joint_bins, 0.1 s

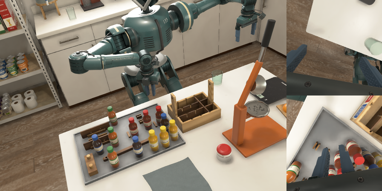R joints 111 57 -110 133 -84 80 -55, 330 -201 912, 1 0 -100, 78 63 1, 21. L joints 5 95 10 111 100 -102 23, 345 443 999, 0 0 -100, 0 -100 0, 110. Torso joints 334. Base. Camera 1293 -668 1720, -73 32 -61, 50 85 -15

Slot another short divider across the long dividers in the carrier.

131 148 128 133 126 136 131 48 128 128 128 128 128 128 128 255 128 128 128 128
